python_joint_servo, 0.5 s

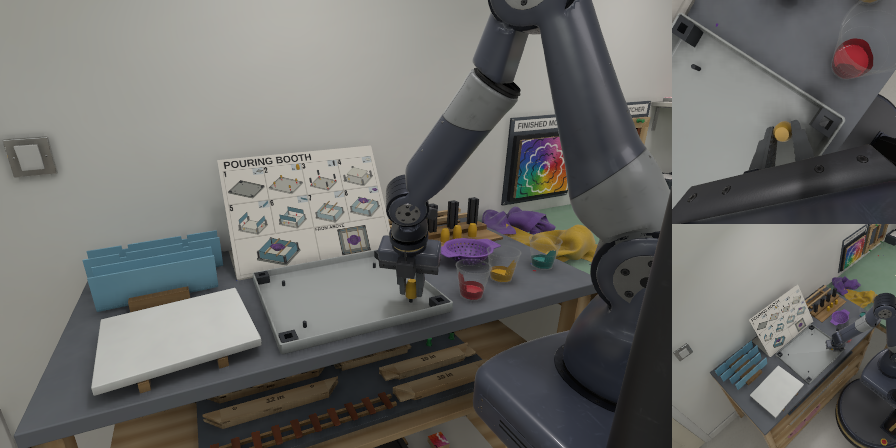R joints -33 32 113 -36 34 103, 401 133 37, 26 -22 -94, -65 -76 0, 23. Torso joints 499. Base. Camera -234 516 443, 89 -31 -34, -35 -94 -4
arm.servo_j([-0.574, 0.555, 1.974, -0.627, 0.597, 1.802])
arm.gripper.move(0.023)
torso.move(0.499)
base.move(0.000, 0.000, 0.000)

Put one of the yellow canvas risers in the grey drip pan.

arm.servo_j([-0.574, 0.598, 1.976, -0.669, 0.561, 1.852])
arm.gripper.move(0.000)
